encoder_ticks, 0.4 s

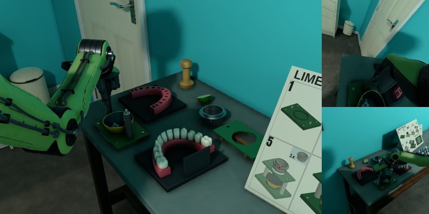R joints 39 -6 65 -67 -6, 690 -89 87, 1 1 -100, 99 15 1, 8, tips 15 30 125, 15 61 126, 7 44 69, -10 41 62. Torso joints 759. Base. Camera -161 -483 589, 83 22 -51, 22 -97 -7
2491,1983,2793,1285,1977,8,15,30,125,15,61,126,7,44,69,-10,41,62,759,0,0,2048

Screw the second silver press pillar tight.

2492,1983,2791,1285,1978,9,3,31,125,26,61,126,6,44,68,-10,41,62,759,0,0,2048
